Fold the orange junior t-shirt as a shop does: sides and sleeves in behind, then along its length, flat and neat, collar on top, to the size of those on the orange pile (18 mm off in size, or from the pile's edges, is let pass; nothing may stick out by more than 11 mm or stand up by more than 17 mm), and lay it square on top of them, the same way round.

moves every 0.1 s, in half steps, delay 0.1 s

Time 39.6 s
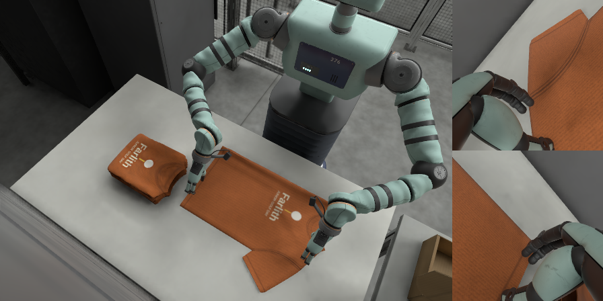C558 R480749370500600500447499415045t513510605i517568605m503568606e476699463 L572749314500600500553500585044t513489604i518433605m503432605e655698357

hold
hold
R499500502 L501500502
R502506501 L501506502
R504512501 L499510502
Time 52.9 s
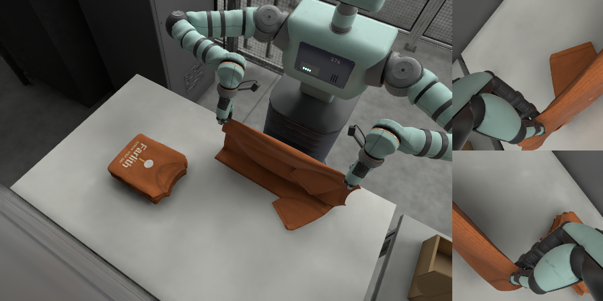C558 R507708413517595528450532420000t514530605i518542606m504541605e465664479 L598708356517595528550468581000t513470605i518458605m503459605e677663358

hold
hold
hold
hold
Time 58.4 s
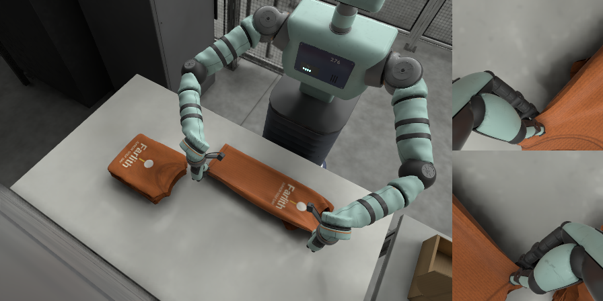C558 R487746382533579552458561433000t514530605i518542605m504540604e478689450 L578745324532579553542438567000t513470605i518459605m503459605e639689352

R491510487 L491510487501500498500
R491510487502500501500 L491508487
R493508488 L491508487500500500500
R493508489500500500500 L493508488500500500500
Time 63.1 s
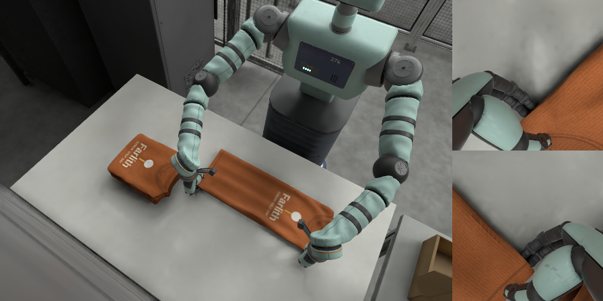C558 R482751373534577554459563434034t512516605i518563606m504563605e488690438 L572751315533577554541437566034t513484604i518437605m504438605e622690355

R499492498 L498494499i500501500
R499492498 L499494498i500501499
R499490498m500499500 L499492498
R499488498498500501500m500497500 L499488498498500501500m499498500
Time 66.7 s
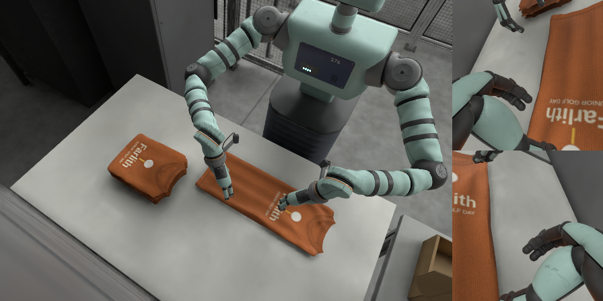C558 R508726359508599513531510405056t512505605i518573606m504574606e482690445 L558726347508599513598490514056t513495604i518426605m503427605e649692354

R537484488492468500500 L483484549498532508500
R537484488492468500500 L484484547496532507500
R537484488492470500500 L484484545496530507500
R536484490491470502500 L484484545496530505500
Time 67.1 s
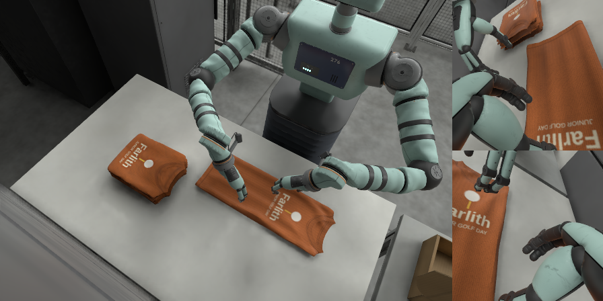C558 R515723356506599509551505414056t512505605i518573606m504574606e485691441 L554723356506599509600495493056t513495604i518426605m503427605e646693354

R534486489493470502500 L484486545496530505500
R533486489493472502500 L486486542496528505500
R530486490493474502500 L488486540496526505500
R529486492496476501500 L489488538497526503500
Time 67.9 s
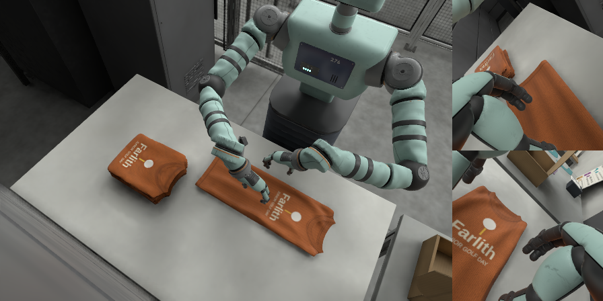C558 R528719350501600501581500441056t512505605i518573606m504574606e494688431 L548719372501600501589500454056t513495604i518426605m503427605e637693354

R511494499498492501500
L500496506500502500500
R501496502500500500500
L499498502
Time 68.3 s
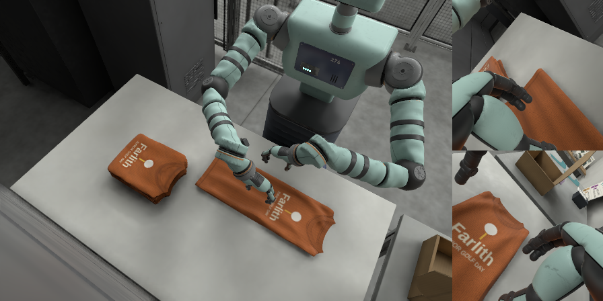C558 R530718349500600500585500447056t512505605i518573606m504574606e496688429 L547718375500600500585500448056t513495604i518426605m503427605e635693354

hold
R501498504
R499508502e503516497 L501508502e499506496
R499526502e500534494 L499524502e501510488
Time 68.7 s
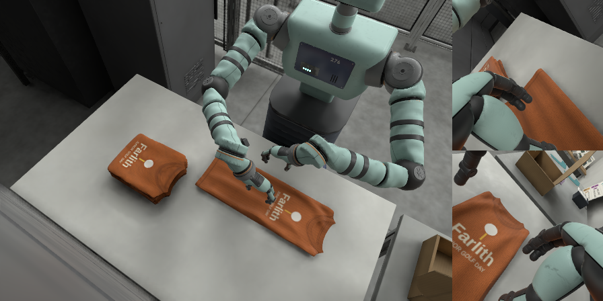C558 R531718349500600500585500447056t512505605i518573606m504574606e496688429 L547718375500600500585500448056t513495604i518426605m503427605e635693354

R499542502e493548494 L500540500e501518482
R498550499501500498500e490552493 L500548500e501524482
R500546500e488552492 L500546500e499528481
R501540502500500500500e486550492 L499540502500500500500e497530480
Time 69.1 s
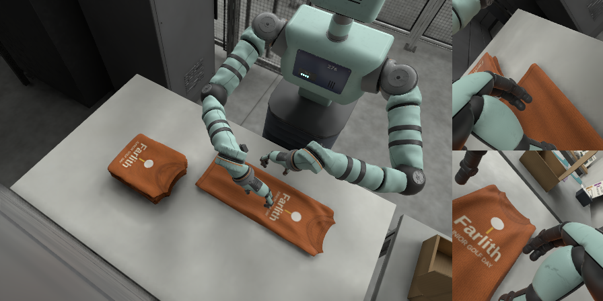C558 R530727349501600500585500447056t512505605i518573606m504574606e495697428 L547727375500600500585500448056t513495604i518426605m503427605e636697351

R501536504e486548492 L501538504e497532482
R501534504e486544492 L501534502e497532482
R501532502e484542491 L501532502e497530482
R501530502e482540490 L501532502e496528480
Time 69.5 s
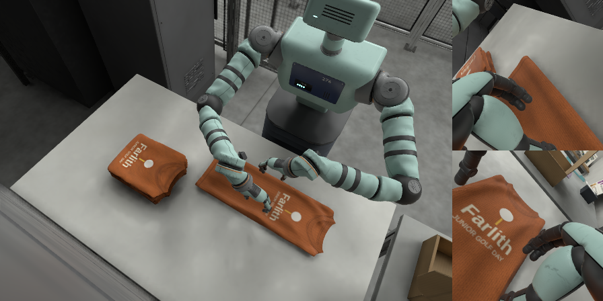C558 R530738349501600500585500447056t512505605i518573606m504574606e490711427 L547737375500600500585500448056t513495604i518426605m503427605e636705345

R501522504e478536489 L501522502e494520477
R501504504499500502500e482518490 Le495506482
Re493502494 L501496504
hold
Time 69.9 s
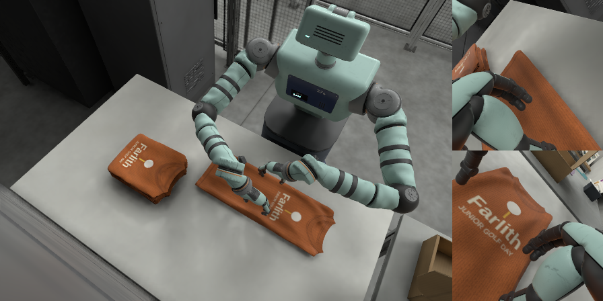C558 R530742349500600500585500447056t512505605i518573606m504574606e486715426 L547742375500600500585500448056t513495604i518426605m503427605e635707342

hold
R501500502
L500500500500500500500
R500504500 L500504500
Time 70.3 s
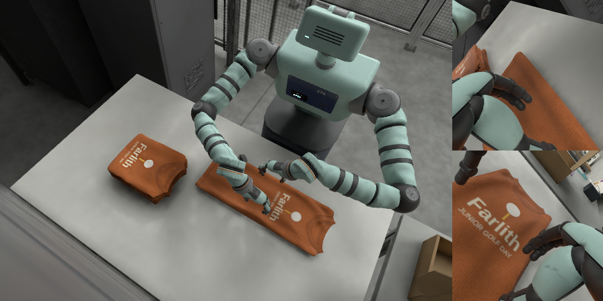C558 R531741349500600500585500447056t512505605i518573606m504574606e486715426 L547741375500600500585500448056t513495604i518426605m503427605e635707342

R499508502 L499508502
R501510504 L501512502
R501514504 L501514502
R499516502 L501516502
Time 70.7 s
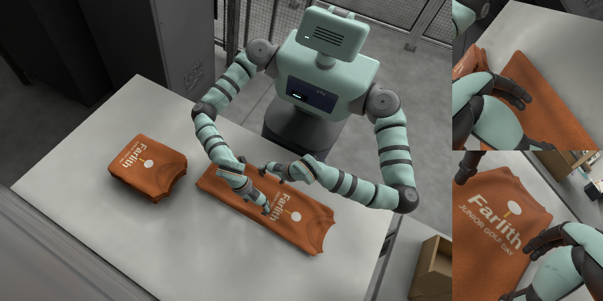C558 R531744349500600500585500447056t512505605i518573606m504574606e486716426 L547744375500600500585500448056t513495604i518426605m503427605e635709342

R499518502 L502518501
R499520502 L500518500
R499518502 L499518502
R499516502 L501518502500502500500
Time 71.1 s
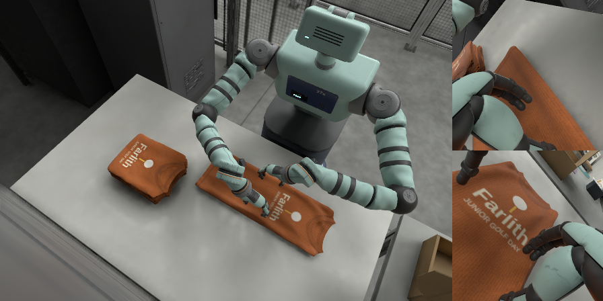C558 R530748349500600500585500447056t512505605i518573606m504574606e487718427 L547748375500600500585500448056t513495604i518426605m503427605e636711343

R499516502 L501518502
R501514504499500498500 L499514502
R501512504 L500510500
R499506502 L502506501
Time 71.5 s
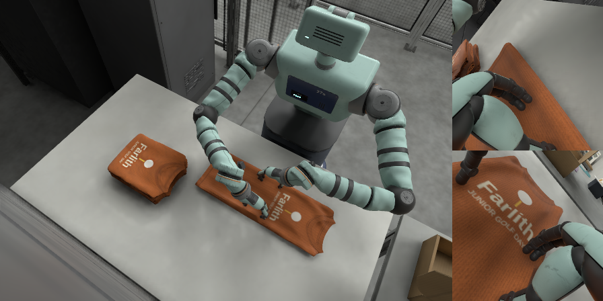C558 R530752349501600500585499447056t512505605i518573606m504574606e487721427 L547752375500600500585500447056t513495604i518426605m503427605e636714344

hold
L501498502
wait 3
L499498502
R499498502
L500498500
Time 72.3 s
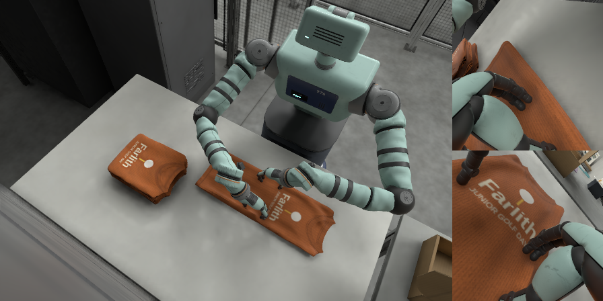C558 R530753349501600500585499447056t512505605i518573606m504574606e487722428 L547753375500600500585500447056t513495604i518426605m503427605e636714344

hold
L499498502
hold
R501500502
R501502502 L501502502
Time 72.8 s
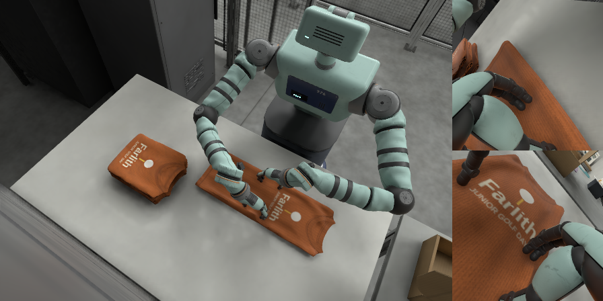C558 R530753349501600500585499447056t512505605i518573606m504574606e487722428 L547753375500600500585500447056t513495604i518426605m503427605e636714344

R499504502 L501504502
R499504502
hold
R499504502 L500502500
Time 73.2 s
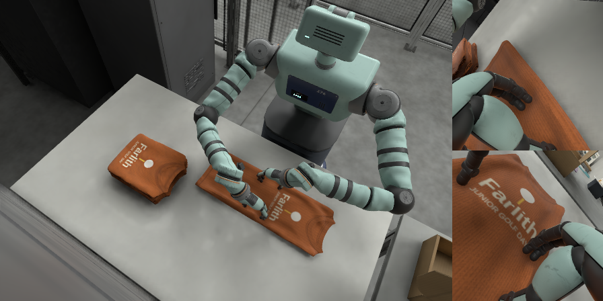C558 R530754349501600500585499447056t512505605i518573606m504574605e487722428 L547754375500600500585500447056t513495604i518426605m503427605e636715344

Lm500499500
R499506502i499501500 L499502502
L499504502498500499500
R499504502t501500500
L500502500t500499501
hold
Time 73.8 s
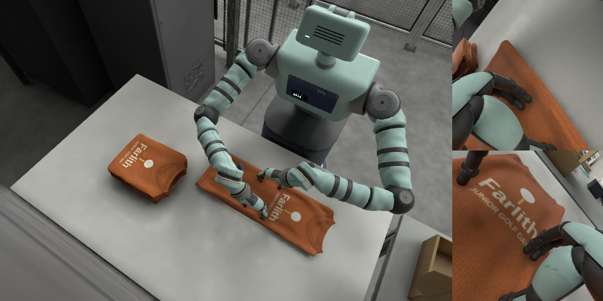C558 R530754349501600500585499447056t512505604i517573606m503573605e488722428 L547754375500600500585500447056t513495604i518426605m503427605e636715344

R499506502t501501500
hold
R499504502i500501500 Lt500501500
Ri501501499m500501500 Lt500498500i500504500m500501500
Lt500493500i500507500m500503500
Lt500489500i500509500m500504500
Lt500491499i500507500
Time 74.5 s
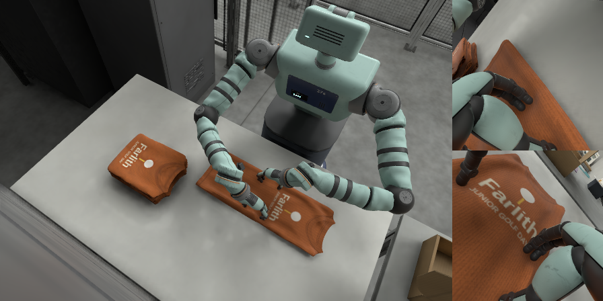C558 R530754349501600500585499447056t513505604i518574605m503574605e488722428 L547754375500600500585500447052t513493605i518430605m503428605e636715344

Lm500503500
Li500503500m500504500
Ri500500501 Li500504500m500504500
Lt500499500i500503500
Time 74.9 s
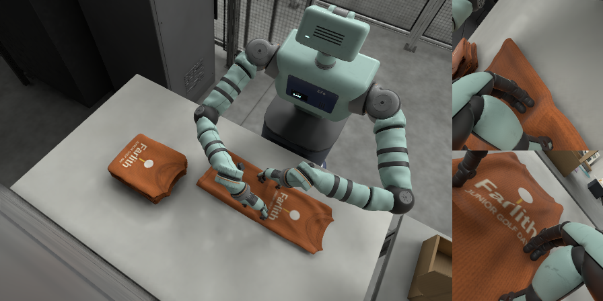C558 R530754349501600500585499447056t513505604i518574605m503574605e488722428 L547754375500600500585500447040t512487604i518435605m503433605e636715344

Lm500503500
Li500502500
Rt500505500i500496500m500496500 Lt501493499i500506499m500504500
Rm500495500 Lt502479496i499514497m500508499
R499506502t500506500i500496500 Lt503466489i499522493m500512497
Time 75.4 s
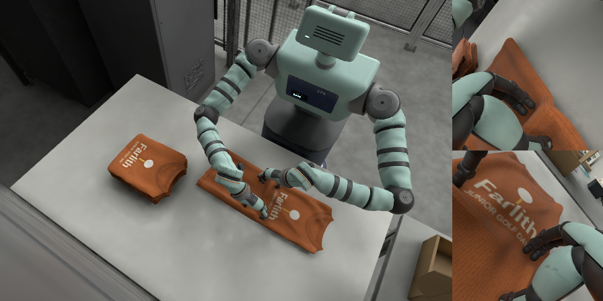C558 R530754349501600500585499447053t513506604i518572605m503572605e488722428 L547754375500600500585500447028t513481603i518441604m503439604e636715344

Rt500506500i500495500m500495500 Lt504466486i499523492m500514496
Ri500495500m500495500 L499502502t503475488i500518493m501512497
Rt500505500i500495500 Lt503480490i500518493m501510498
R499504502t500505500i500495500m500496500 L502502501t503479489i500519493
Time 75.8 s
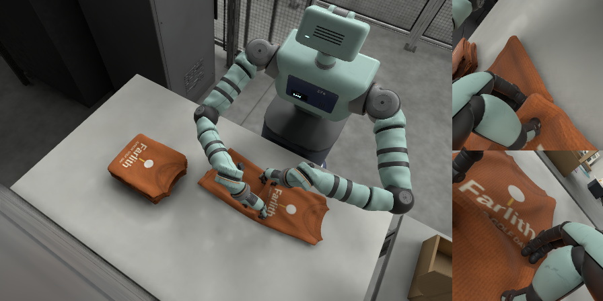C558 R530754349501600500585499447046t512509604i518567605m504567605e488722428 L547754375500600500585500447003t514465600i518450603m504448602e636715344

Ri500495500m500496500 L502504501t503478488i498520492m500510497
Rt500505500i500495500m500496500 Lt503476487i499522491m500510496
R499506502t500505500i500495500m500496500 Lt504475486i501522490m500511496
Ri500495500m500496501 L500502500t504474485i499523489m500511496
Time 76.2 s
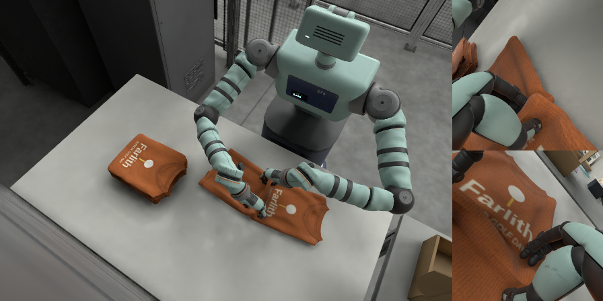C558 R530754349501600500585499447037t512512604i518562605m504563605e488722428 L547754375500600500585500447003t514466601i518451604m504450603e636715344

Rt500505500i500495500m500496501 Lt504473485m500511496
Ri500494500m500496500 Li498523489m500512495
Rt500505500i500494500m500495500 Lt503472484i498523488
R499504502t500505500i500494500m500495500 Li498524488
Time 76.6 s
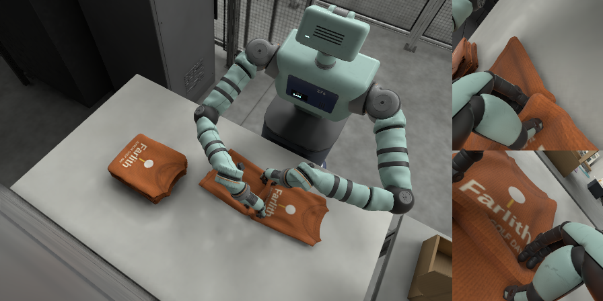C558 R530754349501600500585499447030t512515604i518557606m504558605e488722428 L547754375500600500585500447003t514467601i518451604m504451604e636715344

Ri500494500m500495500 Lt503471484
R499506502t501505500i500493500m500495500
Rt501506500i499493499m500495500 Li499525487m500512494
Ri499492499m500495500 L502502501t504470483m500513494
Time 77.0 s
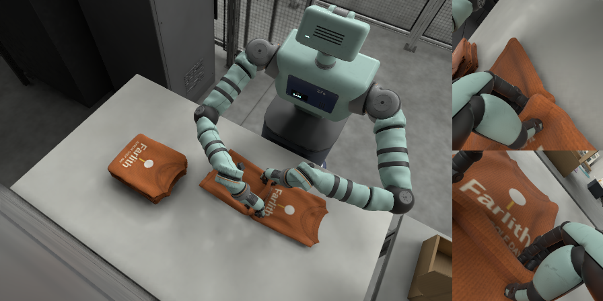C558 R530753349501600500585499447022t512517605i518552606m504553605e488722428 L547754375500600500585500447002t514467602i517451605m504452604e636715344

Rt500506500i500493499m500495500
Rt500507500i500494500m500495500 L499504502
Rt500507499i500494499m500495500 Lt504470482
R499504502t500503499i500493498m500495500
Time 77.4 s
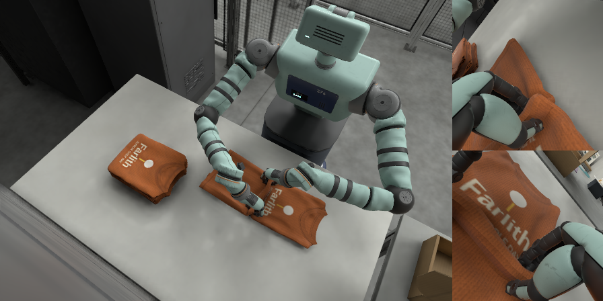C558 R530753349501600500585499447013t512521605i518545606m504548605e488722428 L547754375500600500585500447002t514467602i517451605m505452605e636715344

Ri500493498m500495500 L500502500
Rm500495500
R498506501m500494500 Li499526486
Rm500494500
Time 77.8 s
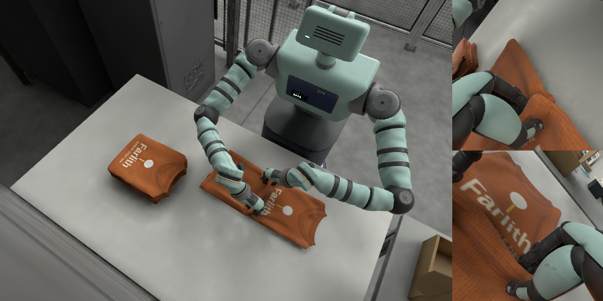C558 R530753349501600500585499447009t512520605i518541605m504543606e488722428 L547754375500600500585500447002t514467602i517451605m505452605e636715344

R498504501t501516496i498491496m500496497
Rt503531489i497483491m501492494
Rt505542479i496475484m501488491 L501504502
R499504502
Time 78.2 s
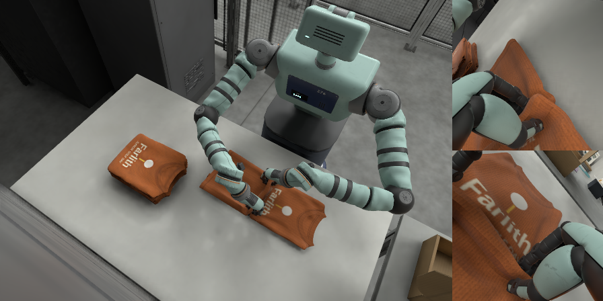C558 R530754349501600500585499447004t512522604i517539604m506540604e488722427 L547754375500600500585500447002t514467602i517451605m505452605e636715344

Rm499489493
Rt505540480m500487493
Rt506540479
Rt506541479
Rm501486492
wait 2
R499502502m501486491
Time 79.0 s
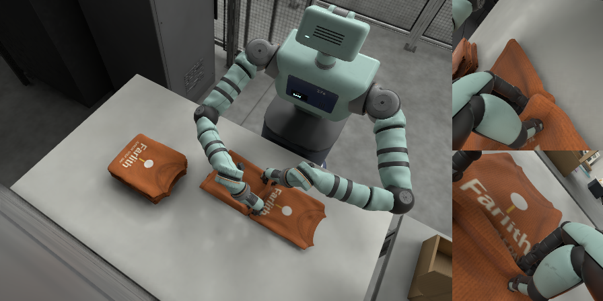C558 R530753349501600500585499447003t513524604i518539604m504539605e488722428 L547754375500600500585500447002t514467602i517451605m505452605e636715344

Rt506541478
R499504502
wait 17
R500502500t506541478 L502502501
R502496501 L502496501500500500500
R502490501499502502500 L502490501
R504484499 L504482499m499513493
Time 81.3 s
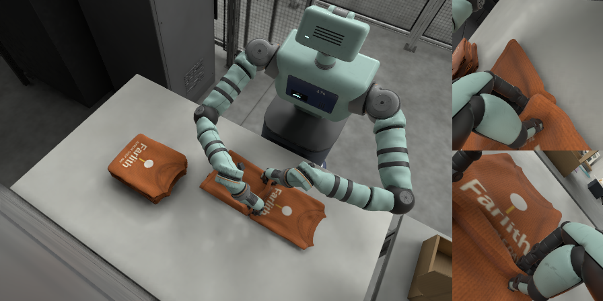C558 R530753349501600500585499447002t512524604i518539604m504539605e488722427 L547753375500600500585500447002t514467602i517451605m505452605e636715344

R504476499m501485491 L506478500t504469482
R506472502 L506474502498500501500
R506472500498500501500 L506472502
R504472499t506541478 L506472500
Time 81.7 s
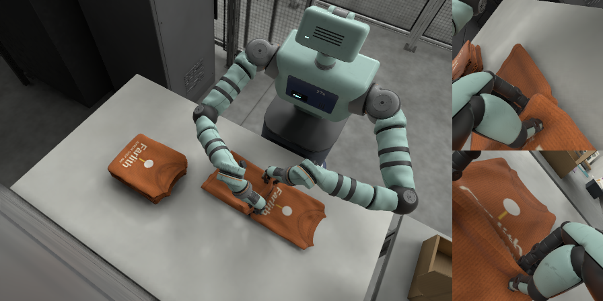C558 R531748348500600499585500447002t512524604i518539604m504539606e487719427 L548748374499600499585500447002t514466602i517451605m501452605e637712343

R504470499 L507470498i498527486
R507470498498500501500 L506470500498500501500m503513494
R507470498 L506470500
R504470499 L506470500t504468481m502514493
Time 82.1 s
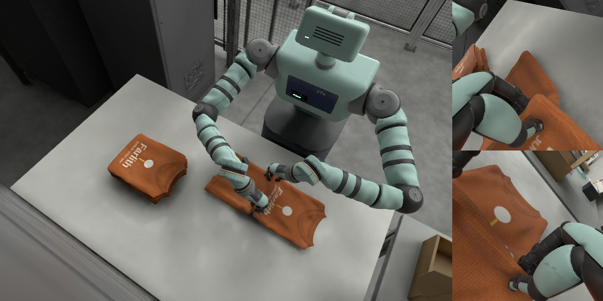C558 R532742347499600498585500447002t512525605i518539605m504539606e487716425 L549742374498600497585500447002t514467603i518452606m504452605e638708342

R504470499 L506470500
R504470499498500501500 L504470499499500502500
R504474499 L504472499498500501500
R504474499 L506474502
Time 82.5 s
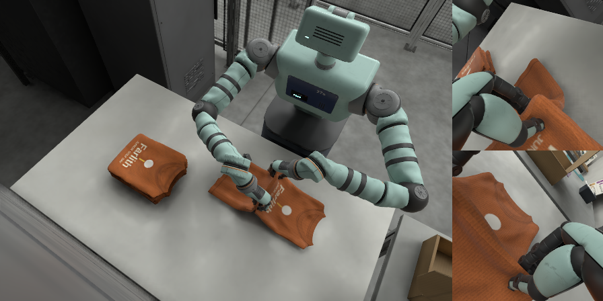C558 R533736346498600497585500447002t513525604i518539605m504540606e487711423 L551736373498600496585500447002t515467603i519452606m508453605e639702341

R504476499499500502500 L506476502
R504480499i495474483 L504480501
R504482501 L502482501
R501488502498500499500 L502488501
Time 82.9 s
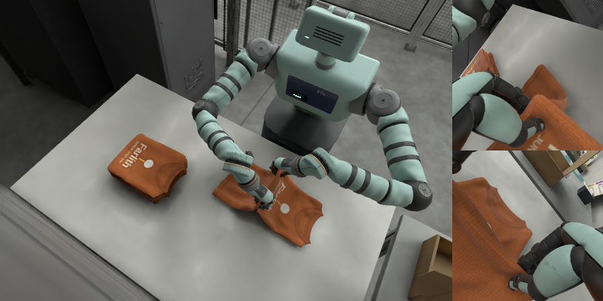C558 R534732346497600496585501447002t513525605i518539605m504540606e487709422 L551732373498600496585500447002t515467603i519452606m508453605e640700341

Rt506541478
R499498502
L501498502499500502500
hold
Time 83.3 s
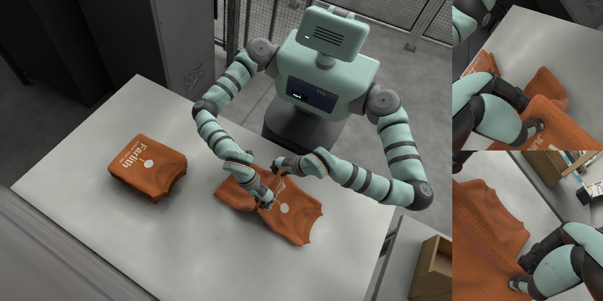C558 R534731346497600496585500447002t513525605i518539605m504540606e487708422 L551731372498600496585500447002t515467603i519452606m508453605e640699341

hold
hold
hold
Rt506541477
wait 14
R502488501 L502488501
R506480500498500501500 L504480499498498499500
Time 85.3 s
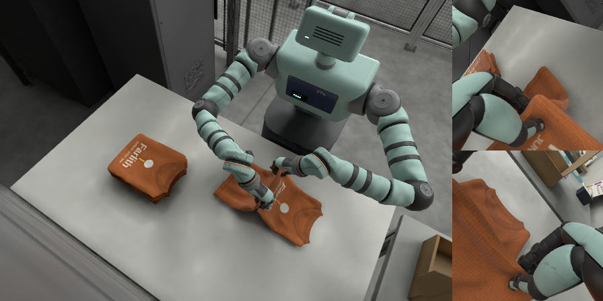C558 R534731346497600496585500447001t512525605i518540605m504540606e487708422 L552731372497600496585500447002t515467603i519452606m508453605e640700341

R508476500 L506476500
R506474500498500499500 L508474500
R506472500496500499500 L508472500
R506470500496500501500 L506472500
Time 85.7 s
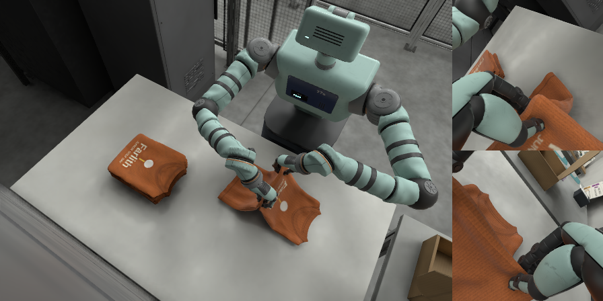C558 R536726345497600494585499447001t512525605i518540605m504540606e488705421 L553725372497600495585500448002t515467603i519452606m508453605e642695341

R507468498496498501500 L506470500
R506468500496498501500 L507468498498500501500
R504468499496500499500 L506466500
R504464499494500498500 L504466501
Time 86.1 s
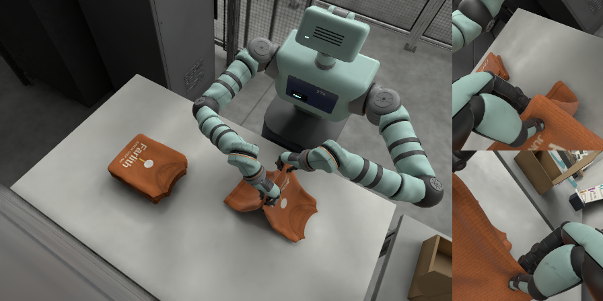C558 R537719344497600491585498447001t512525605i518540605m504540606e488702420 L555719371497600494585500448002t515467603i519452606m508453605e643691341

R504464501494500500500 L504464501
R503464503496500501500 L504464501
R503464503496500499500 L502464501498500499500
R501464502494500498500 L502464501
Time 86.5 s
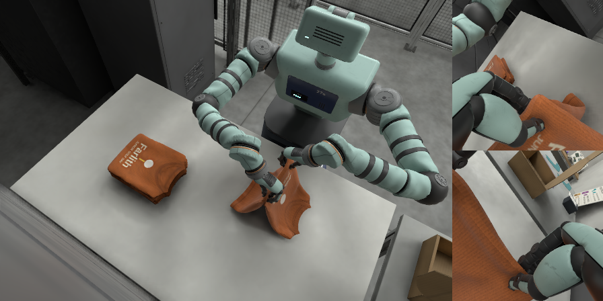C558 R538712344497599487585496448001t512525605i518540605m504540606e488698419 L555712370497600494585500448002t515467603i519452606m508453605e643687341

R499464502494500500500 L501462502
R499462504494498500500 L499462504
R499462504494498498500 L499464504498500499500
R498464506494500498500 L496464505
